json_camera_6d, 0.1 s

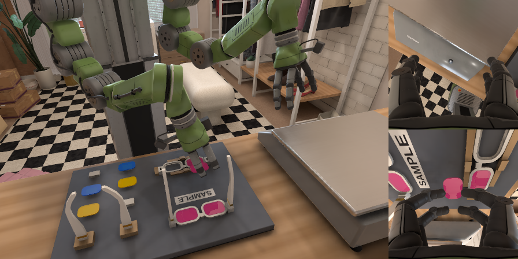R 34 95 622, 37 76 53, -23 -48 85, 26, tips 18 -20 131, 18 21 131, -18 16 129, -18 -16 129. L 298 -98 678, 30 91 30, -72 42 -56, 126, tips 18 74 147, 18 -74 147, -18 -74 147, -18 74 147. Base. Camera 469, -4 -84 -55
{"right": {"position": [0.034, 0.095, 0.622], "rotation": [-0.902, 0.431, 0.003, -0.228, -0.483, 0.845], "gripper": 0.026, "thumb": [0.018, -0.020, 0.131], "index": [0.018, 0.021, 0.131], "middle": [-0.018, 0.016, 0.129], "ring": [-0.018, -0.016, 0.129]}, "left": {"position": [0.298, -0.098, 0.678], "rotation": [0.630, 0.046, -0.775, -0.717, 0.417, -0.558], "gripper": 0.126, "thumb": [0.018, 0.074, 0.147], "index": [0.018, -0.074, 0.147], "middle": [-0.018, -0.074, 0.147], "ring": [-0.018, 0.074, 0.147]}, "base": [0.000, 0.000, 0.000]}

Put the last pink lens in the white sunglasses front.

{"right": {"position": [-0.006, 0.082, 0.637], "rotation": [-0.915, 0.402, 0.040, -0.181, -0.497, 0.849], "gripper": 0.011, "thumb": [0.018, -0.018, 0.129], "index": [0.018, 0.017, 0.129], "middle": [-0.018, 0.016, 0.129], "ring": [-0.018, -0.016, 0.129]}, "left": {"position": [0.298, -0.098, 0.678], "rotation": [0.630, 0.045, -0.775, -0.717, 0.417, -0.559], "gripper": 0.126, "thumb": [0.018, 0.074, 0.147], "index": [0.018, -0.074, 0.147], "middle": [-0.018, -0.074, 0.147], "ring": [-0.018, 0.074, 0.147]}, "base": [0.000, 0.000, 0.000]}
